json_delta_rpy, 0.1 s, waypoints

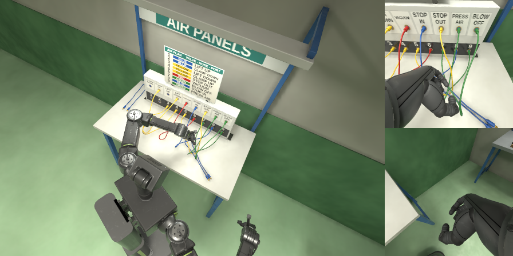R 394 -375 1051, 9 62 -78, 65 -63 -42, 14, tips 14 21 91, 14 58 91, 6 37 63, -8 34 56, -17 33 50. L 527 170 1026, 16 -60 -79, -65 -66 37, 14, tips 14 -21 91, 14 -58 92, 6 -37 62, -8 -34 55, -18 -33 50. Base. Camera -50 -299 2212, 43 39 -81, 76 -64 10

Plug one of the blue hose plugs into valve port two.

{"right": {"position": {"x": 0.2, "y": 0.2, "z": 0.0}, "rotation": {"roll": -0.1, "pitch": 0.0, "yaw": 0.0}, "grip": 0.18, "thumb": {"thumb_x": 0.1, "thumb_y": -0.6, "thumb_z": -0.4}, "index": {"index_x": 0.1, "index_y": 0.5, "index_z": 0.0}, "middle": {"middle_x": 0.0, "middle_y": 0.0, "middle_z": 0.1}, "ring": {"ring_x": 0.0, "ring_y": 0.1, "ring_z": -0.4}, "little": {"little_x": -0.2, "little_y": 0.5, "little_z": -0.5}}, "left": {"position": {"x": -32.7, "y": -110.1, "z": -32.7}, "rotation": {"roll": 6.3, "pitch": -7.4, "yaw": -25.8}, "thumb": {"thumb_x": 0.2, "thumb_y": 0.8, "thumb_z": -0.2}, "index": {"index_x": -0.1, "index_y": 0.1, "index_z": 0.0}, "middle": {"middle_x": 0.0, "middle_y": -0.2, "middle_z": -1.3}, "ring": {"ring_x": 0.0, "ring_y": 0.0, "ring_z": 0.2}, "little": {"little_x": 0.6, "little_y": -0.2, "little_z": -1.1}}, "base": {"forward": 0.0, "left": 0.2, "turn_left": 0.0}}
